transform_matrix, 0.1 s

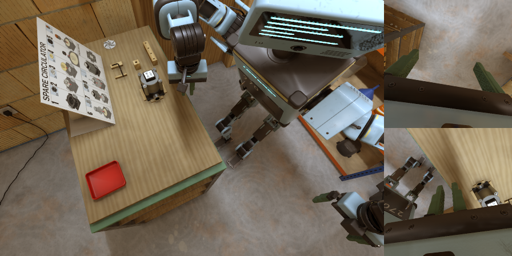R 417 -98 284, 0 1 -100, 85 -52 -1, 16. L 307 463 231, 0 0 -100, 0 100 0, 110. Base. Camera 646 215 838, -26 -32 -91, -81 59 3
right matrix: 0.522 0.853 -0.003 0.417 0.853 -0.522 0.007 -0.098 0.004 -0.006 -1.000 0.284; gripper: 0.016
left matrix: -1.000 0.000 0.002 0.307 0.000 1.000 -0.001 0.463 -0.002 -0.001 -1.000 0.231; gripper: 0.110
base: 0.000 0.000 0.000

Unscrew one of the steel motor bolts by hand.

right matrix: 0.857 0.515 -0.004 0.414 0.515 -0.857 0.000 -0.146 -0.003 -0.003 -1.000 0.273
left matrix: -1.000 0.000 0.002 0.307 0.000 1.000 0.000 0.463 -0.002 0.000 -1.000 0.231
